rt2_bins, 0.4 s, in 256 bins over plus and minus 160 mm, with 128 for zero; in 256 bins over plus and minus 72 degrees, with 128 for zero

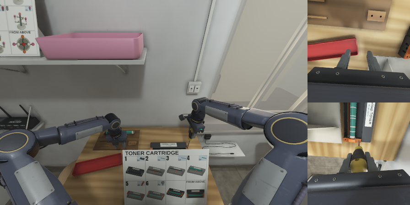R 493 -236 211, 0 0 -100, 99 17 0, 32. L 464 212 128, 0 0 -100, 1 -100 0, 42. Base. Camera 60 0 764, 81 0 -59, 0 -100 0

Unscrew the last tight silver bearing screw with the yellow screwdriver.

0 128 128 130 128 128 201 255 128 128 128 128 128 128 158 128 128 128
